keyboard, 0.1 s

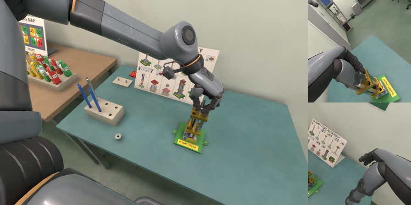R 409 133 242, -25 97 5, 22 0 98, 96, tips 17 -13 122, 29 106 123, 6 107 125, -18 107 121. L 156 328 276, 3 100 -4, -92 4 39, 2, tips 17 -36 123, 24 -54 124, 6 -54 125, -14 -42 57. Base. Head 22 47. Camera 563, 0 74 68, 100 0 0

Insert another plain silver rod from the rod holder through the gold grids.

L> x2 thumb 0 7 2 index 0 -3 2 middle 0 -5 2
